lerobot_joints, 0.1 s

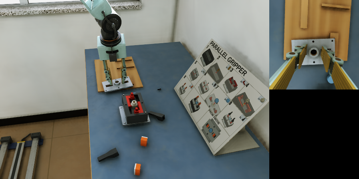R joints -30 43 103 15 26 -69, 737 449 47, 9 19 -98, 99 -9 7, 48. Torso joints 22. Camera 628 -513 710, 16 78 -60, 98 -20 1
{"j1.pos": -29.7, "j2.pos": 42.6, "j3.pos": 102.5, "j4.pos": 15.5, "j5.pos": 25.8, "j6.pos": -68.7, "grip.pos": 27, "t1.pos": 22.2}

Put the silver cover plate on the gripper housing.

{"j1.pos": -29.7, "j2.pos": 42.6, "j3.pos": 102.6, "j4.pos": 15.5, "j5.pos": 25.7, "j6.pos": -68.8, "grip.pos": 4, "t1.pos": 22.2}
